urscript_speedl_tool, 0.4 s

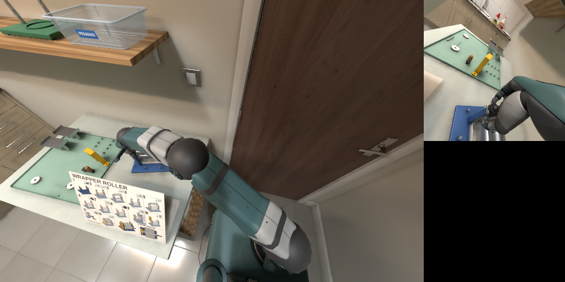R -433 642 395, 0 100 0, -84 0 54, 23, tips 15 22 124, 14 75 126, 6 44 74. Base. Camera 803, 0 80 60, 100 0 0

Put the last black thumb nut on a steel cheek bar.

speedl(in_tool([-0.024, 0.030, 0.001, -0.06, -0.14, -0.17]), a=5)
rq_move(199)
set_thumb([0.000, 0.000, 0.000])
set_index([0.000, -0.005, -0.002])
set_middle([0.000, 0.000, 0.000])
set_base([0.000, 0.000, 0.000])
